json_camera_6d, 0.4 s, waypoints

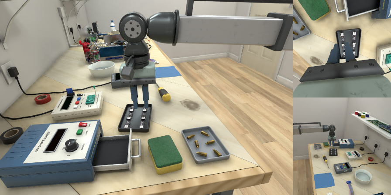R -17 17 542, 6 87 48, -100 5 5, 21. Camera 365, -7 -87 -49
{"arm": {"position": [-0.017, 0.017, 0.542], "rotation": [-0.020, 0.485, -0.875, -0.998, 0.046, 0.048], "gripper": 0.021}}

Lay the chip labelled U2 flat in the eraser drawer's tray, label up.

{"arm": {"position": [-0.014, 0.019, 0.587], "rotation": [-0.033, 0.487, -0.873, -0.997, 0.040, 0.060], "gripper": 0.021}}
